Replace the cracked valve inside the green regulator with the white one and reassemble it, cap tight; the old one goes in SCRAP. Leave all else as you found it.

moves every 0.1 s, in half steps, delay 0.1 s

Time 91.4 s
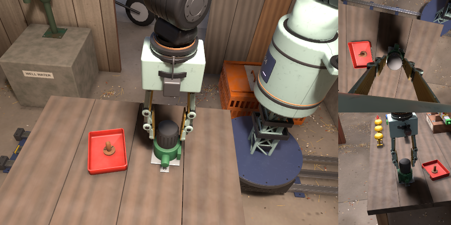C546 R509629363500600500599500514066e563451412

R500500500500414500500
R500500500500414500500
R500500500500414500500
R500500500500414500500
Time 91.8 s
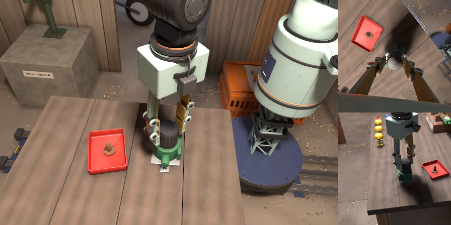C546 R509629363500600500572500569066e563451412

R500500500500414500500
R500500500500424500500
R500500500500454500500
hold
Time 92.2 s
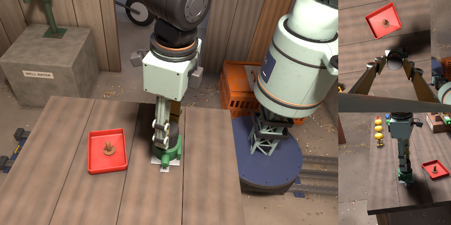C546 R509629363500600500529500596066e563451412

hold
R500500500500502500477
hold
hold
hold
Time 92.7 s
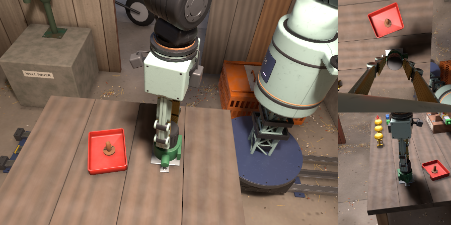C546 R509629363500600500529500596062e563451412

hold
hold
R500500500498510500500
R500500500498540500500
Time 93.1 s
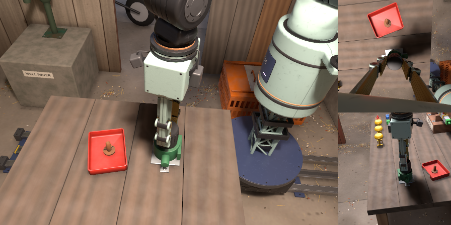C546 R509629364500600500529500596055e563451412

R500500500500570500500
R500500500500584500500
R500502500500586500500
R500502500500586500500
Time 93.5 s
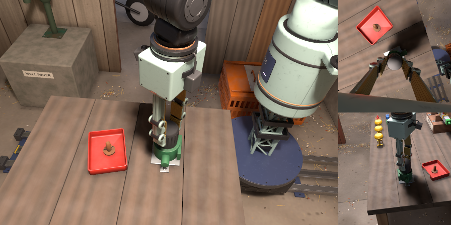C546 R509629364500600500571500571055e562451412

R500502500500584500500
R500502500500584500500
R500502500500586500500
R500502500500586500500
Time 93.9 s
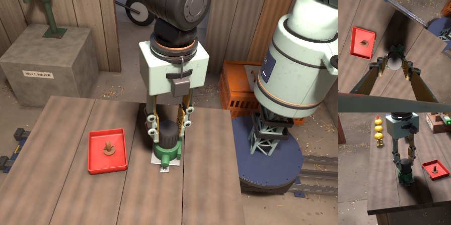C546 R509629364500600500598500518055e562451412

R500502500500586500500
R500502500500586500500
R500502500500586500500
R500502500500586500500
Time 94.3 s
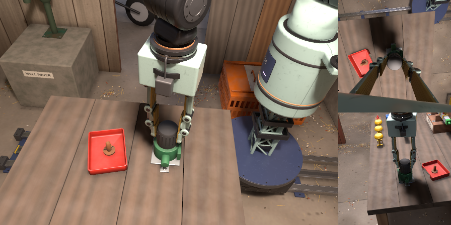C546 R509630364500600500590500457055e562451412

R500502500500584500500
R500502500500584500500
R500502500500586500500
R500502500500586500500
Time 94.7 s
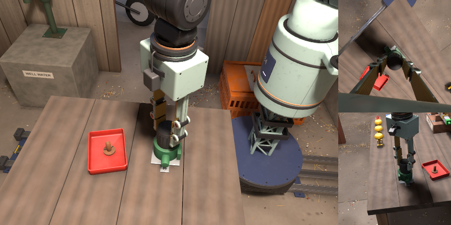C546 R509630364500600500550500413055e562451412

R500502498500586500500
R500502498500586500500
R500502500500586500500
R500502500500586500500
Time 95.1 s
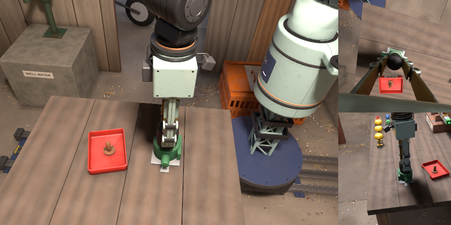C546 R509630364500600500490500401055e562451412

R500502500500586500500
R500502500500586500500
R500502500500584500500
R500502500500584500500
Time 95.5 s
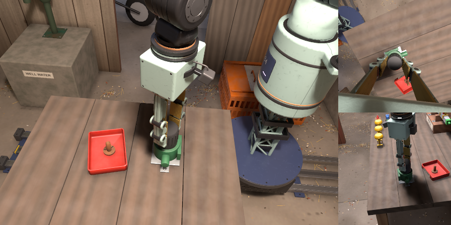C546 R509630364500600500434500425055e563451412

R500502500500582498500
R500502500500574498500
R500502500500562500500
R500502500500550500500
